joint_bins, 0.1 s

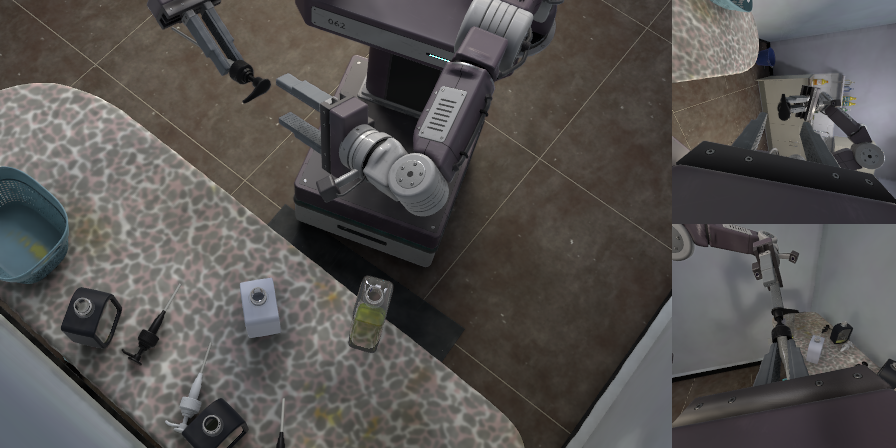R joints 47 16 122 66 84 28, 402 -203 1028, 51 79 -34, 86 -46 21, 14. L joints -5 51 50 67 104 148, 456 -80 1069, -38 -87 -33, -37 -18 91, 56. Torso joints 547. Camera 1037 195 2107, -38 -12 -92, -36 93 2

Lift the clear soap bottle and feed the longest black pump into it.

128 128 128 128 128 127 23 126 127 131 128 126 127 130 128
